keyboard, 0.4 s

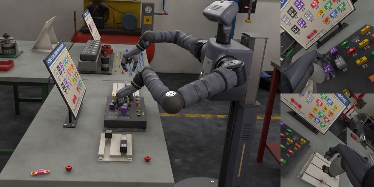R -36 570 1940, 0 100 0, -100 0 -5, 23, tips 14 28 124, 24 66 125, 6 65 125, -10 40 66, -22 39 60. L -52 676 1597, 0 100 0, 100 0 6, 24, tips 15 -27 123, 24 -66 125, 6 -66 124, -10 -43 56, -22 -41 51. Base. Camera 1554, 2 35 94, 100 -5 0

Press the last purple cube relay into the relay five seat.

R> x1 L> f11 s1 x15 thumb 0 -1 0 index -1 1 0 middle 0 1 -1
